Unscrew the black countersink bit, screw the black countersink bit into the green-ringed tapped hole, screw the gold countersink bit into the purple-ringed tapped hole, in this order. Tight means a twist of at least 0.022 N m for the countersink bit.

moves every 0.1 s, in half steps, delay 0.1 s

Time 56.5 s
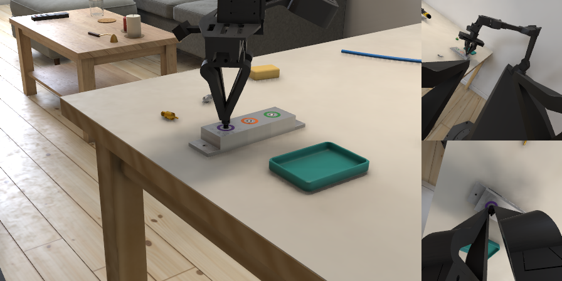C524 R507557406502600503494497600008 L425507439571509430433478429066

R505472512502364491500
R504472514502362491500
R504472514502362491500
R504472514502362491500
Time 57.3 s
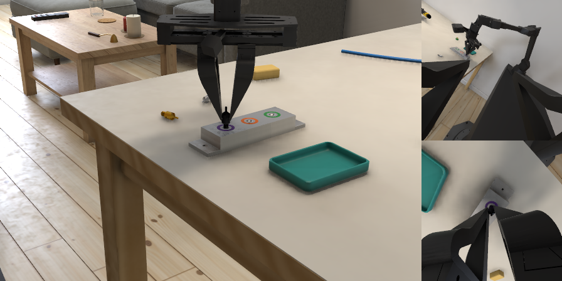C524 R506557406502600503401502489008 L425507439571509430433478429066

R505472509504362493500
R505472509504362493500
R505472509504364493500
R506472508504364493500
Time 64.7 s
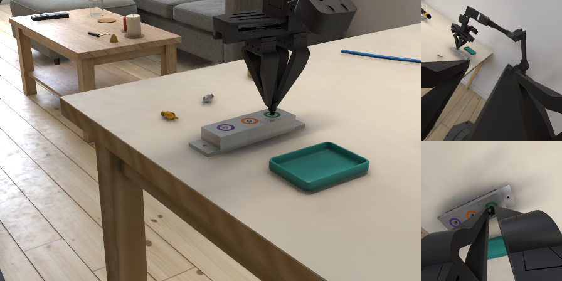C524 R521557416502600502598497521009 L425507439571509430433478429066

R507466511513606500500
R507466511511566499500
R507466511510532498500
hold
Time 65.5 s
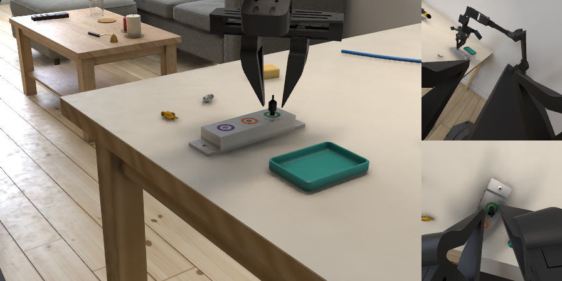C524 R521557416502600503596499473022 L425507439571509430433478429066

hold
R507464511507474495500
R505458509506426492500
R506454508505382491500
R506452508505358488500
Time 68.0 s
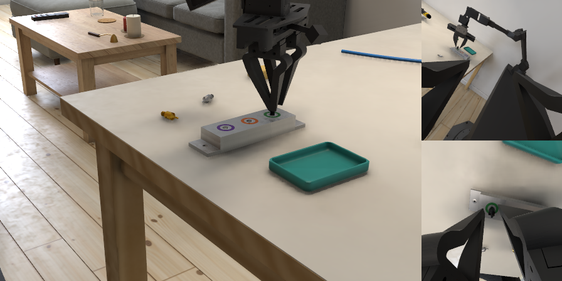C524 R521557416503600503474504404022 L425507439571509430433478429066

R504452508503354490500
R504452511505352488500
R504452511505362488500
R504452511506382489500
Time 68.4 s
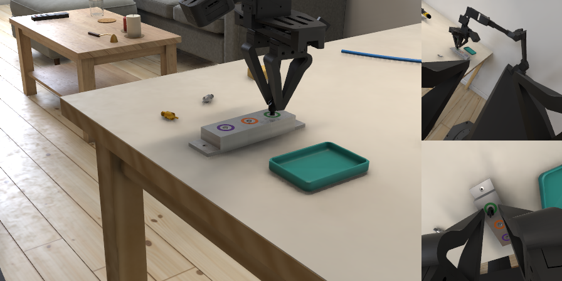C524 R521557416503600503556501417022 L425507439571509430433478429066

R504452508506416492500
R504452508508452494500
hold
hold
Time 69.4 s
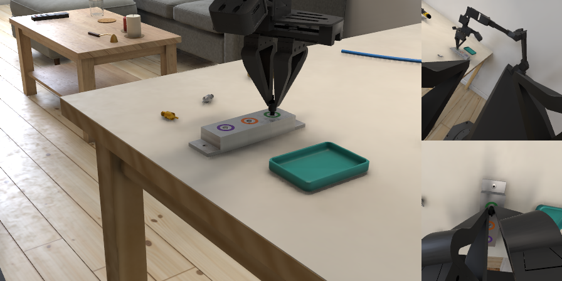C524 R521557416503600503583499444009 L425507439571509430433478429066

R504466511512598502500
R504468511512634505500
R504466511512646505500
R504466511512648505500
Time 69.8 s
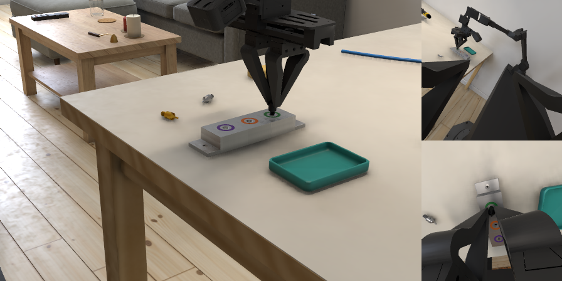C524 R521557416503600503541502409009 L425507439571509430433478429066

R504466511512648505500
R504466511512648505500
R507466511512648505500
R507466511512648505500
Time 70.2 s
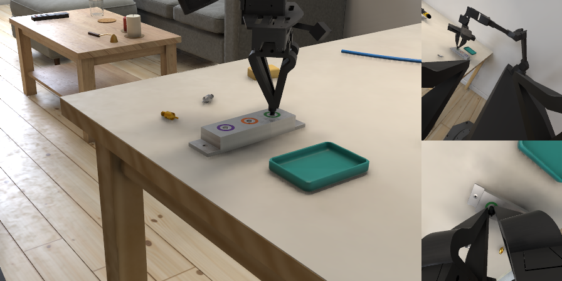C524 R521557416503600503456504410009 L425507439571509430433478429066

R507466511511648506500
R507466511511648506500
R505466509511648506500
R506466508512648505500
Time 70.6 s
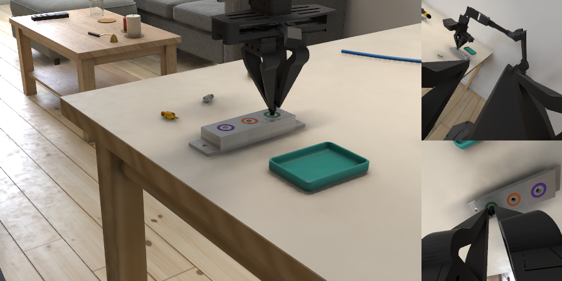C524 R521557416502600503403503476009 L425507439571509430433478429066

R508466509510650503500
R506466508512650505500
R506466508512648505500
R506466508512648505500
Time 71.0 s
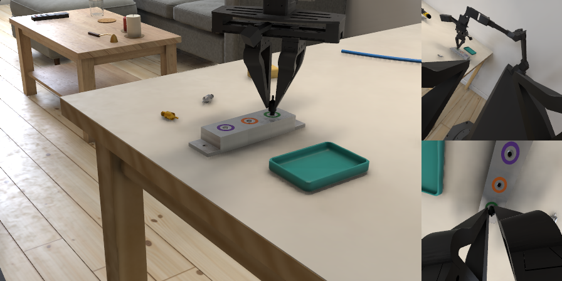C524 R521557416502600503419500559009 L425507439571509430433478429066

R505466509512648505500
R505466509512648505500
R505466509512648505500
R505466509512648505500
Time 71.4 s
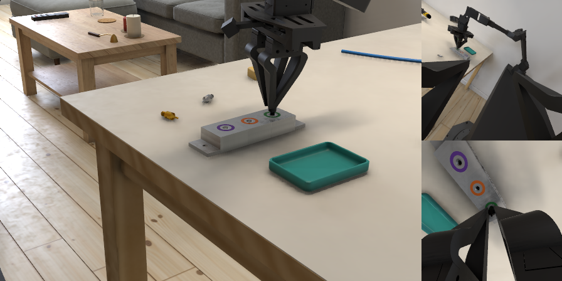C524 R521557416502600503493497600009 L425507439571509430433478429066

R505466509512650505500
R505466509512648505500
R505466509512648505500
R505466509512648505500
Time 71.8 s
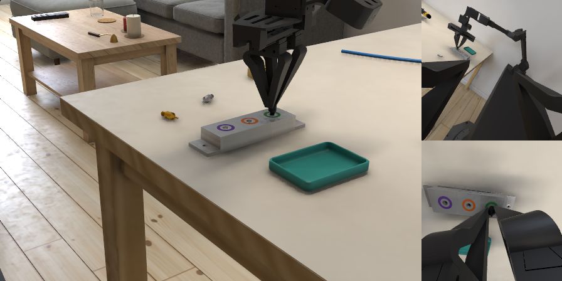C524 R521557416502600503572497569009 L425507439571509430433478429066

R505466509513646503500
R505466509512630502500
R505466509512606502500
R505466509511566499500
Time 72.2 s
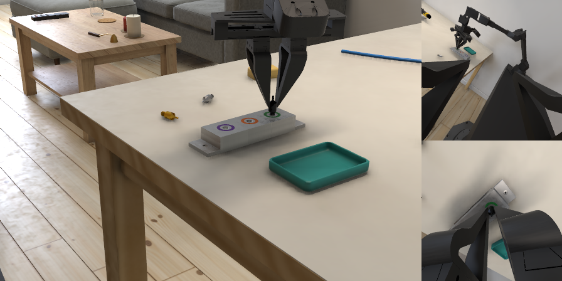C524 R521557416502600503600498494009 L425507439571509430433478429066

R505466509510532498500
R505466509508510496500
hold
hold
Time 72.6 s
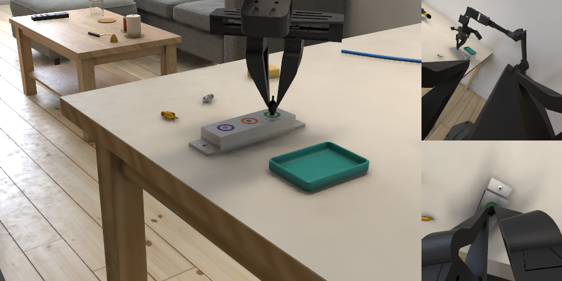C524 R521557416502600503596499473009 L425507439571509430433478429066

R505466509508502496513
hold
hold
hold
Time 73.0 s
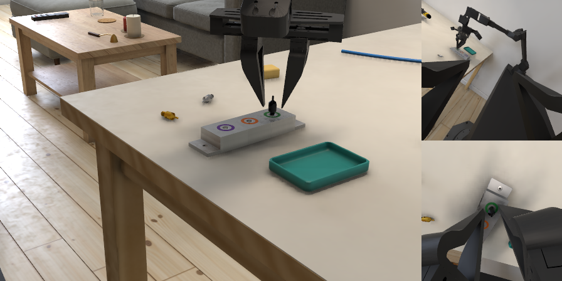C524 R521557416502600503596499473022 L425507439571509430433478429066

R504466508507492495500
R505464507505450494500
R505462507505402491500
R505456507503366490500
R505452507505354488500
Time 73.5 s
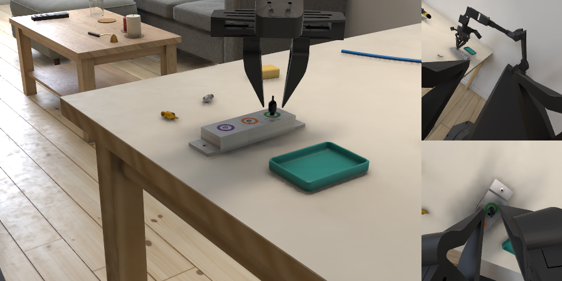C524 R521557416502600503600497506022 L425507439571509430433478429066

R505450507505352488500
R504450508505352488500
R505450509505354488500
R505452509505354488500
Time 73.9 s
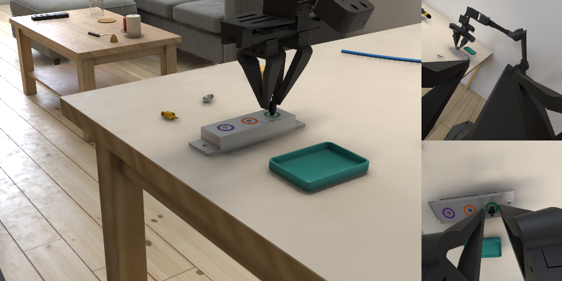C524 R521557416502600503559496581022 L425507439571509430433478429066

R505452509505354488500
R505454509505352488500
R505454509503352487500
R505454509503352487500
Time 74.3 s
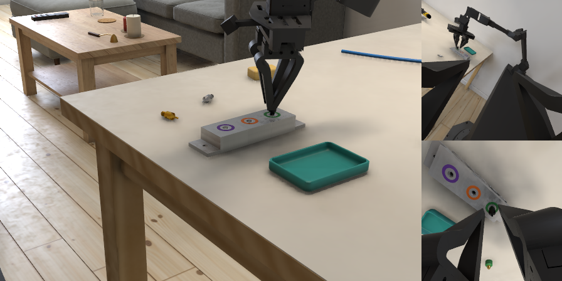C524 R521557416502600503476497597022 L425507439571509430433478429066

R505454509503352487500
R504454508502352488500
R504454508503352490500
R502454510503352490500
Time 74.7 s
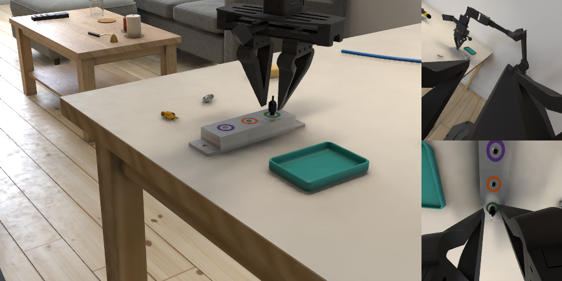C524 R521557416503600503410501544022 L425507439571509430433478429066

R504454511505352488500
R504454511505352488500
R504454511505352488500
R502454510503352487500
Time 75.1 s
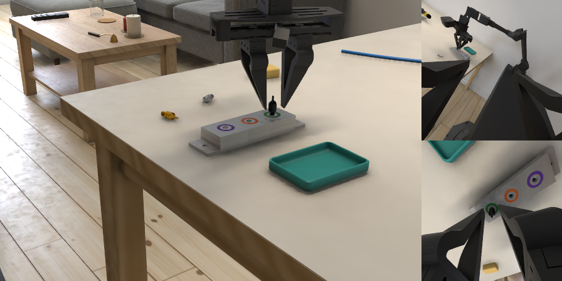C524 R521557416502600503409503459022 L425507439571509430433478429066

R502454510503352487500
R502454510503352487500
R502454510505352488500
R502452510503352490500
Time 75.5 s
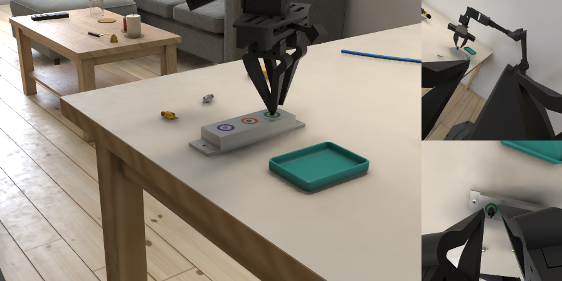C524 R521557416503600503473504404022 L425507439571509430433478429066

R502452510503352490500
R502454510503356490500
R502454510505372488500
R502454510506396489500
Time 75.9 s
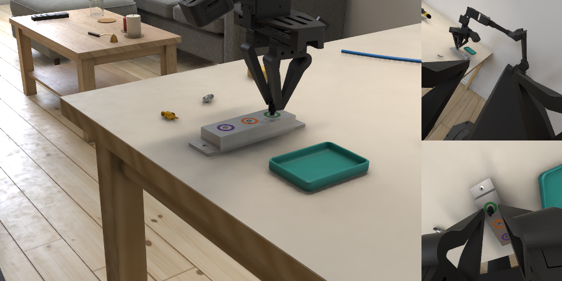C524 R521557416503600503556501417022 L425507439571509430433478429066

R502454510506434492500
hold
hold
hold
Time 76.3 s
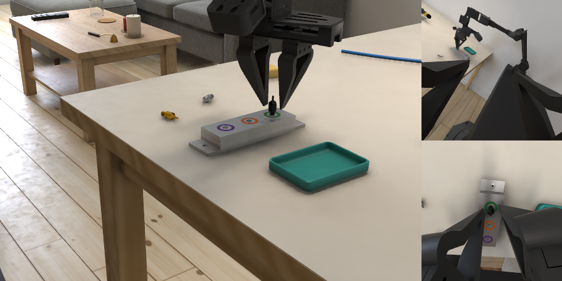C524 R521557415503600503582499443022 L425507439571509430433478429066

R504454511509498495478
hold
hold
hold
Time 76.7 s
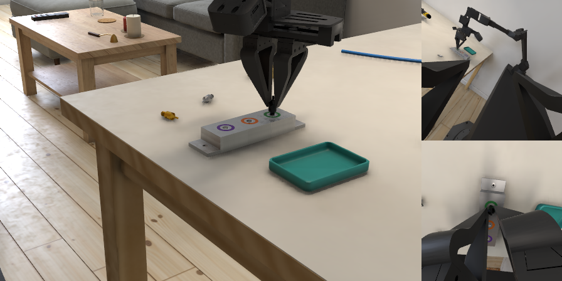C524 R521557416503600503583499444009 L425507439571509430433478429066

R505454509510506498500
R504458511510546500500
R504462511512590502500
R503464513510626503500
R503464513510636503500
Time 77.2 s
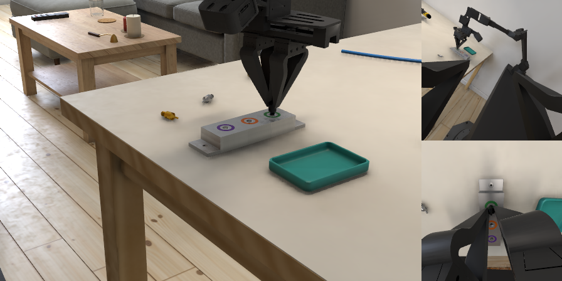C524 R521557416502600503562501421009 L425507439571509430433478429066

R505464512510638503500
R505464512510638503500
R505464512510638503500
R507466511510638503500
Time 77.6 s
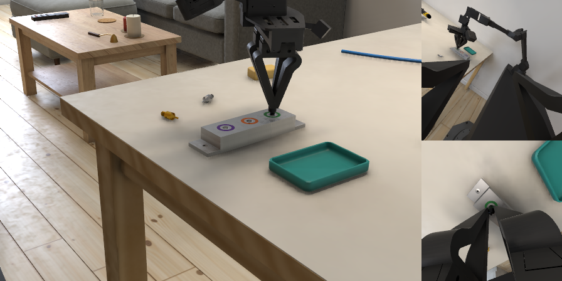C524 R520557416502600503485503401009 L425507439571509430433478429066

R507466511510638503500
R507464511510638503500
R508466509510638503500
R508466509510638503500
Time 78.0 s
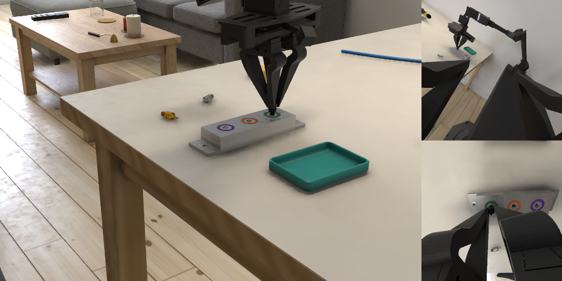C524 R521557417502600503418504443009 L425507439571509430433478429066

R508466509510638503500
R508466509510638503500
R508466506510638503500
R508466506510638503500
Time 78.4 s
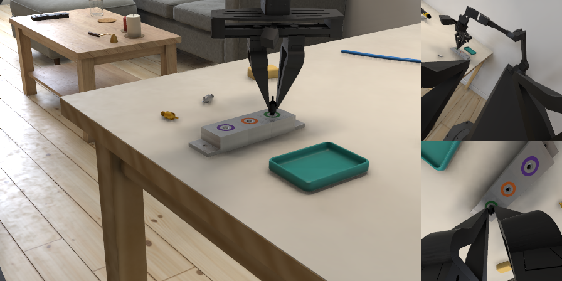C524 R521557417502600503402502520009 L425507439571509430433478429066

R508466506510638503500
R508466506510638503500
R506466505510636503500
R505466507510636503500
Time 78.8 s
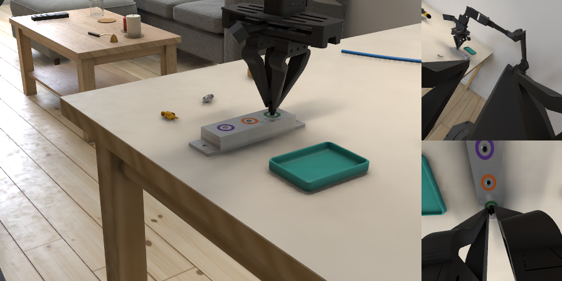C524 R522557416503600503448499585009 L425507439571509430433478429066

R503466505512638505500
R503466505512638505500
R502466507512638505500
R502466507510638503500
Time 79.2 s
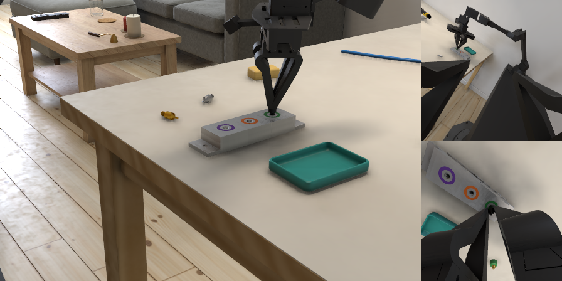C524 R522557416502600503526497597009 L425507439571509430433478429066

R502466507510638503500
R502466507512638502500
R501466508512636502500
R501466508512634502500
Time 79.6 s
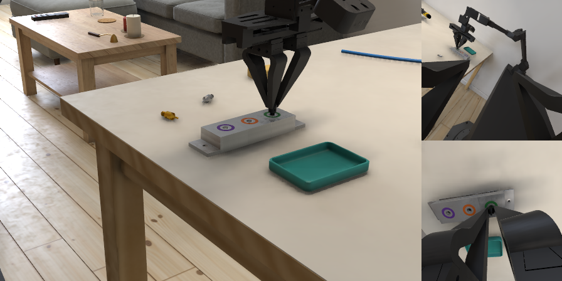C524 R522557416502600502588497548009 L425507439571509430433478429066

R502466510512620502500
R502466510510602500500
R502466510511566499500
hold
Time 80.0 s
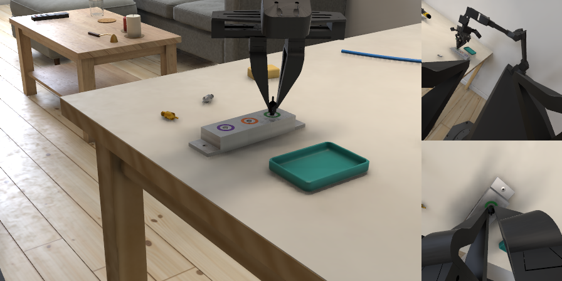C524 R521557416502600502598499481009 L425507439571509430433478429066

hold
R505466509508502496500
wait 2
R504466511508500496513
hold
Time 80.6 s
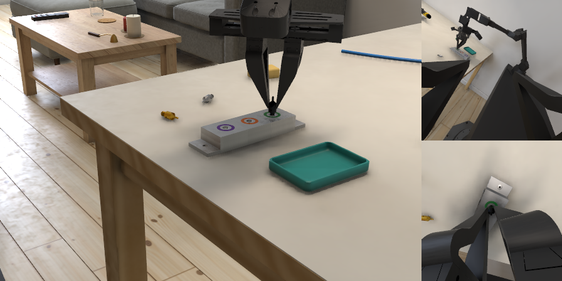C524 R521557415502600503596499473009 L425507439571509430433478429066

hold
hold
R505466509508494496500
R504466508507456495500
R504466508504410493500
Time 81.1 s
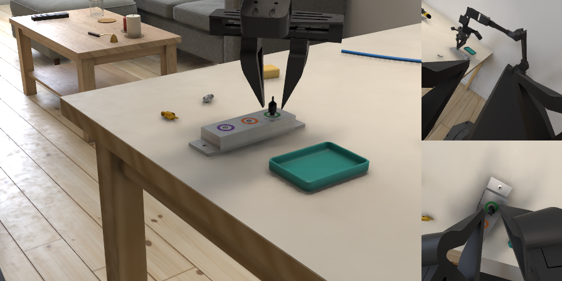C524 R521557416502600503597499475022 L425507439571509430433478429066

R502466507502376491500
R502468507502364491500
R504468508502362491500
R504468508502362491500
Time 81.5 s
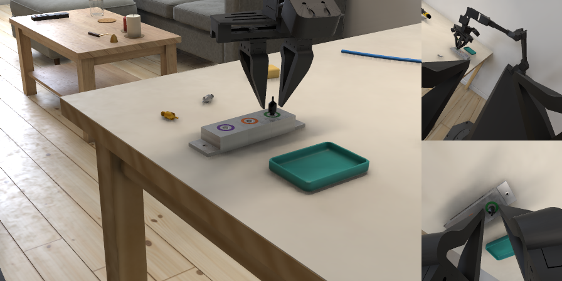C524 R521557416502600503590497543022 L425507439571509430433478429066

R504468508502364491500
R505468509502364491500
R505468509502364491500
R505468509502362491500
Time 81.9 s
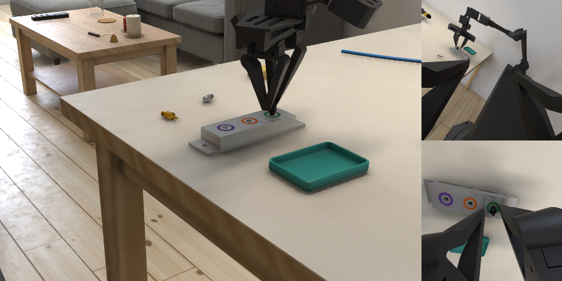C524 R521557416502600503531496595022 L425507439571509430433478429066

R504470508502362491500
R504470508502362491500
R504470508502362491500
R504470508502362491500
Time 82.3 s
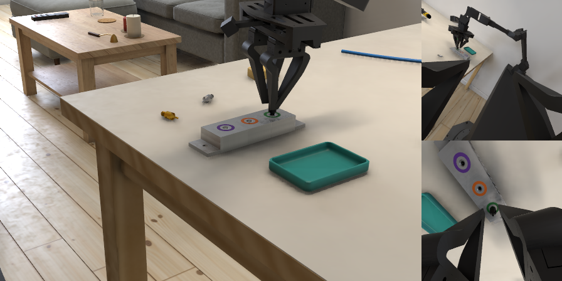C524 R521557416502600503452498588022 L425507439571509430433478429066

R504470508503362490500
R502470510503364490500
R502470510503364490500
R504466508500362490500
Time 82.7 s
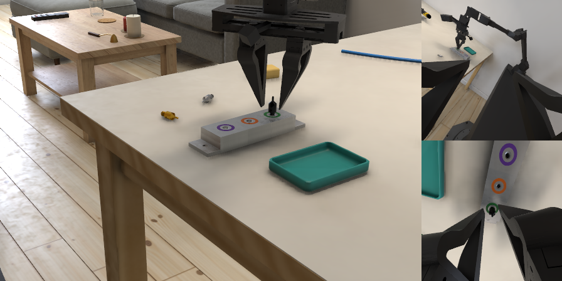C524 R521557416502600503403501526022 L425507439571509430433478429066

R502466507500362490500
R502466507500362490500
R502468510503362490500
R501466508503362490500
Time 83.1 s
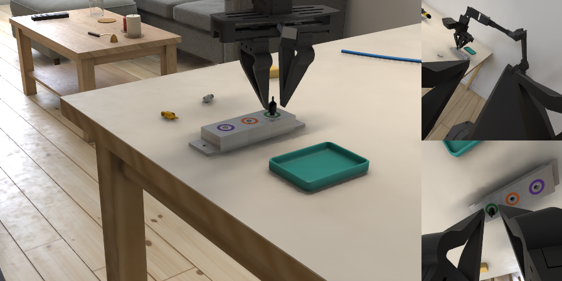C524 R521557416502600503415504448022 L425507439571509430433478429066

R501466508503362490500
R501464508503362490500
R501460511503362490500
R501460511503362490500
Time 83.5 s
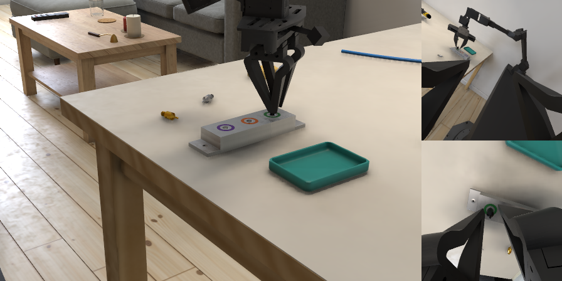C524 R521558415502600503480503402022 L425507439571509430433478429066

R501460511503362490500
R502460510503366490500
R502460510503380490500
R502460510505400491500
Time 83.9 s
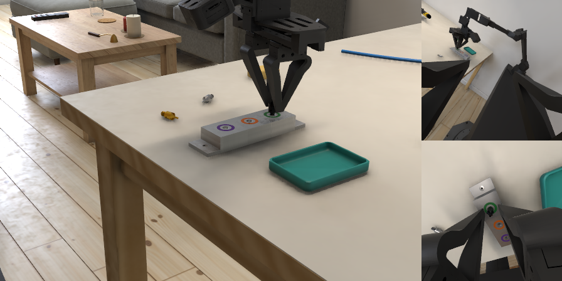C524 R521558416502600503557501418022 L425507439571509430433478429066

R502460510505434494500
R502460510507466495500
hold
hold
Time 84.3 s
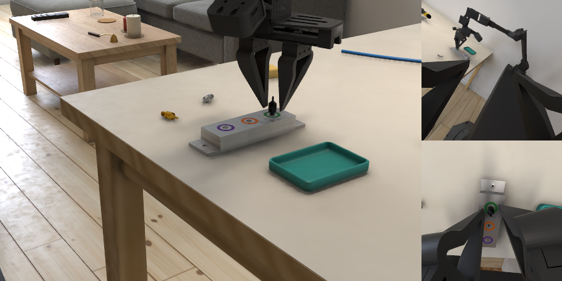C524 R521558416503600503583499444022 L425507439571509430433478429066

R502460510508498496478
hold
hold
R504462508508500496500
